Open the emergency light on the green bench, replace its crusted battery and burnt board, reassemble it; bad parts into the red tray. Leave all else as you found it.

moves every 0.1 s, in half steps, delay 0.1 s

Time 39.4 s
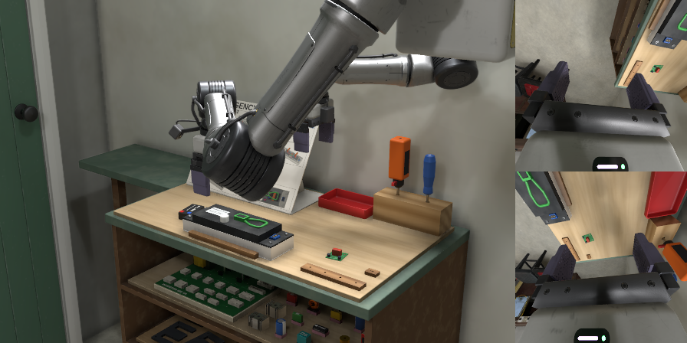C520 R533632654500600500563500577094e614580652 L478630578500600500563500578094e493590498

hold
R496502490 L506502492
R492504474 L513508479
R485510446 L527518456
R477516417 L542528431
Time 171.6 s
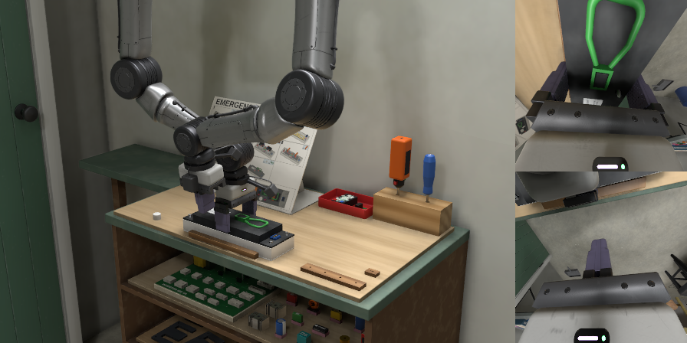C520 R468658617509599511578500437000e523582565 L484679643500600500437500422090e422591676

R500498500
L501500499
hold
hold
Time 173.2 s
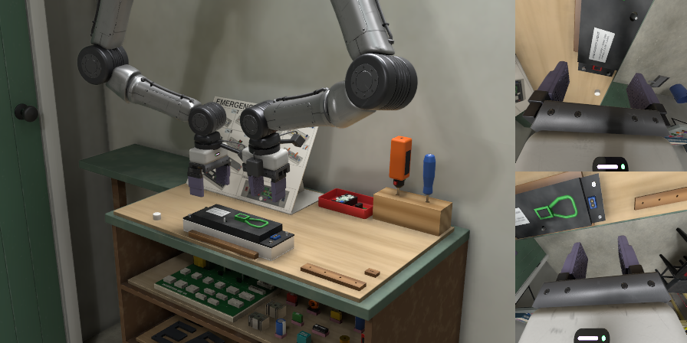C520 R506648614506600508577500437055e555572555 L465659658500600500443500418094e399584690

R597460579493500504500e569498545 L462488533500496500500e465476527
R595462578494500505500e565496546 L483494514
R598462578494500505500e565492549 L493498504
R601466575494500503500e561488547
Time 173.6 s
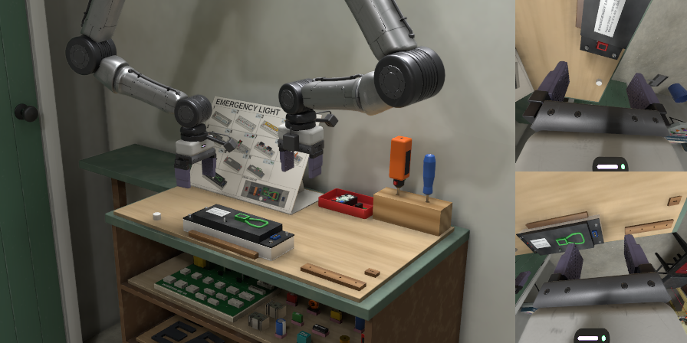C520 R529638633502600503577500437068e573571567 L458657664500600500445500416094e390579696

R601470570494500503500e558484544
R604478559e558478536
R612484552499500501500
R613488545
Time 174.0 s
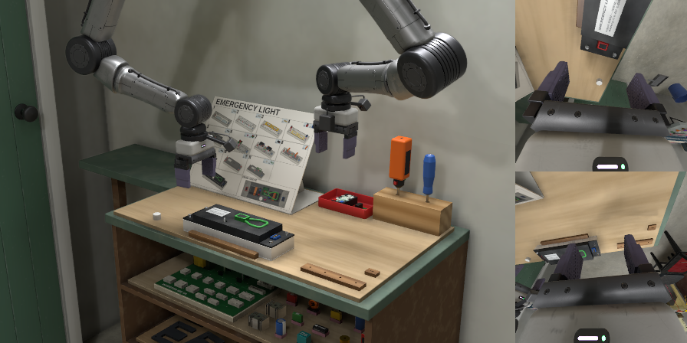C520 R551633647500600500578500437068e585566575 L458657664500600500445500416094e390579696

R612492540
R605494536
R594494533
R569494523
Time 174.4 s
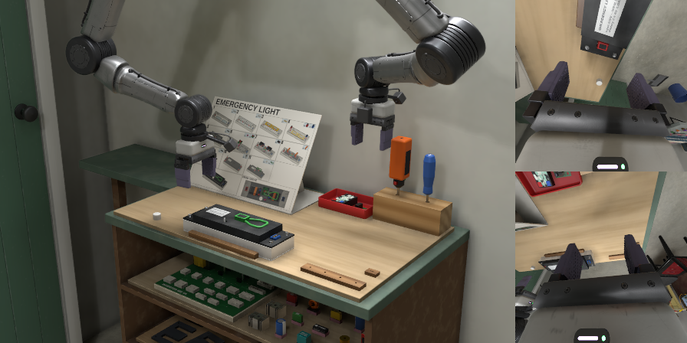C520 R573632655500600500577500437068e593561580 L458657664500600500445500416094e390579696

R545496516
R520500506
hold
R500500500
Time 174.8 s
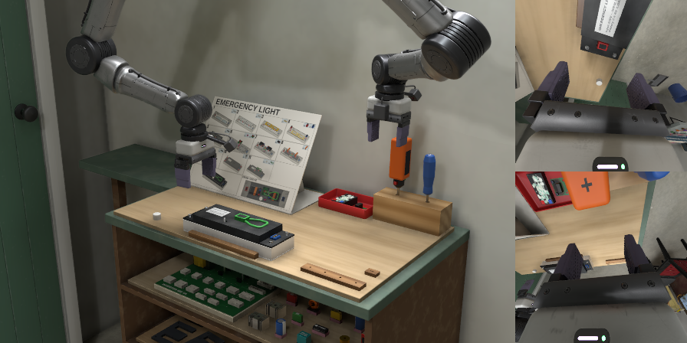C520 R579631657500600500577500437068e594560581 L458657664500600500445500416094e390579696

hold
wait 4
R507508507
R514516517
R526528531
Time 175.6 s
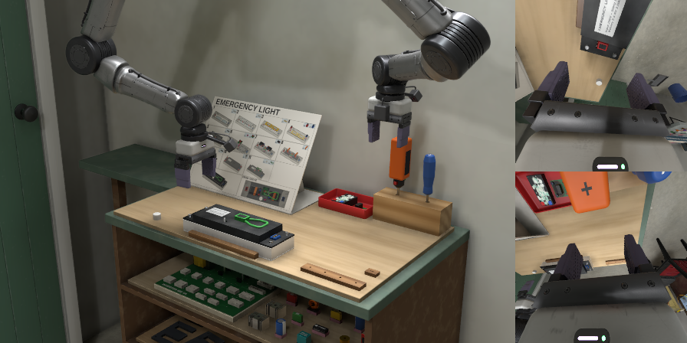C520 R580633658500600500577500437068e594561582 L458657664500600500445500416094e390579696

R534538542
R540544545
R537540545
R530534535
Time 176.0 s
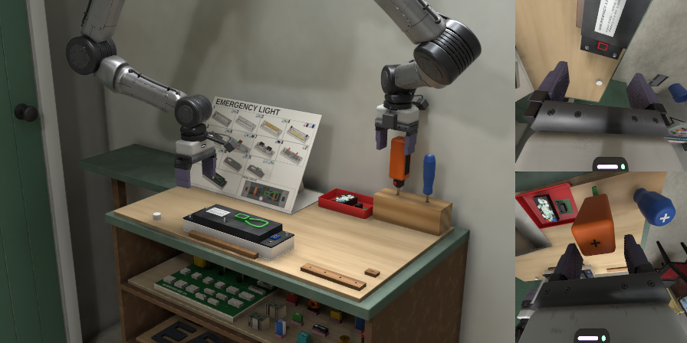C520 R587641667500600500577500437068e592565591 L458657664500600500445500416094e390579696

R520528525500502500500
R514518515
R508510509
hold
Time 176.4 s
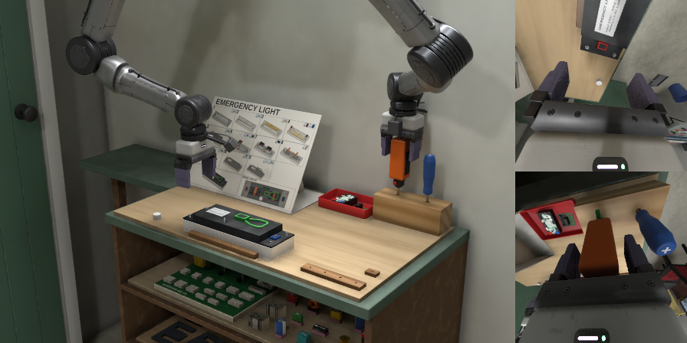C520 R591645671500600500577500436068e591567596 L458657664500600500445500416094e390579696

R500502500
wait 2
R500500500500500500460
R500500500500500500460
R500500500500500500460
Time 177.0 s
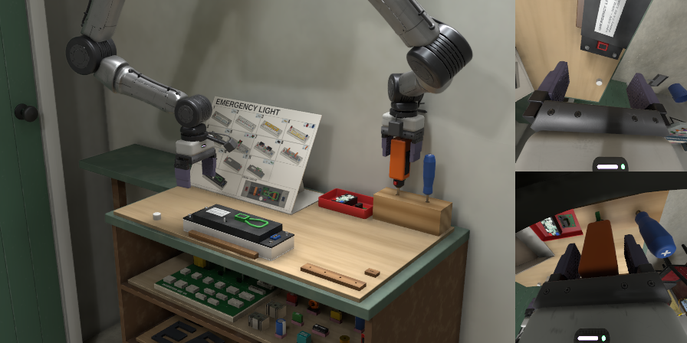C520 R591646671500600500577500436068e591567596 L458657664500600500445500416094e390579696

hold
R500500500500500500460
R500500500500500500460
R500500500500500500460
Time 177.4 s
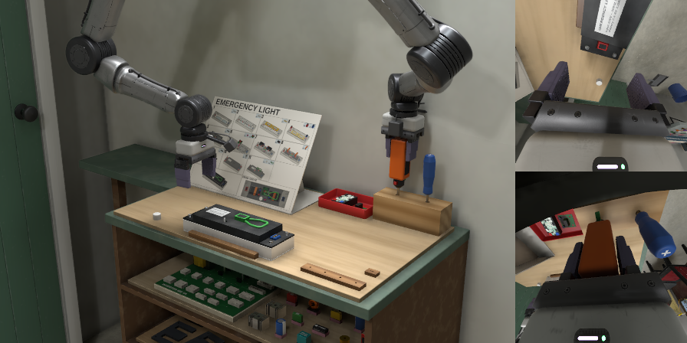C520 R591646671500600500577500436042e591567596 L458657664500600500445500416094e390579696

R500500500500500500490
R500500500500500500490
R500500500500500500490
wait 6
R500490500
R500478500
R501450501
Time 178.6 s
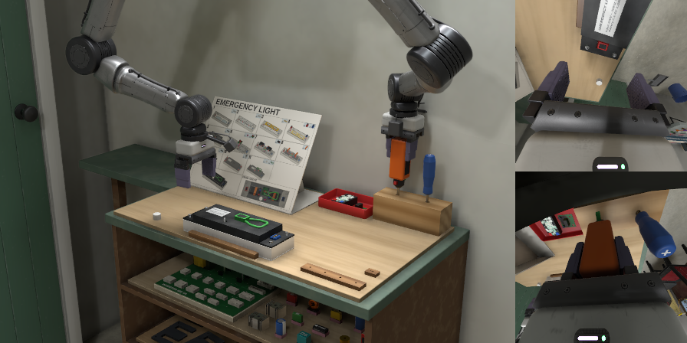C520 R591645671500600500577500436042e591567596 L458657664500600500445500416094e390579696

R501426501
R497406500e532464484 L500500500500498500500
R487402501e530464485 L500502503497494500500
R456422500 L500502511490484498500
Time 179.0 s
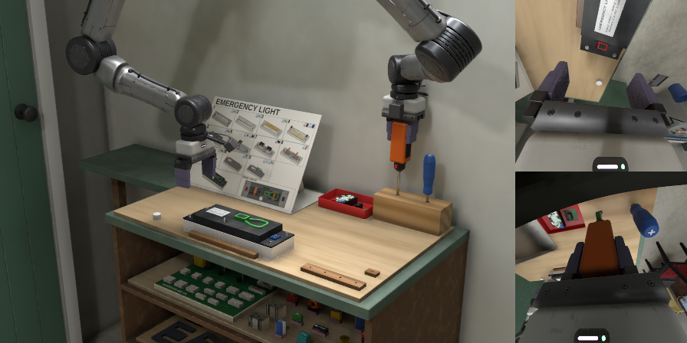C520 R590629671500600500577500436042e597560592 L458657664500600500446500416094e390579696

R422450502 L498504524483472497500
R388480501 L493504534476460498500
R371498500 L496504539469450496500
R363506500 L499504542466444496500
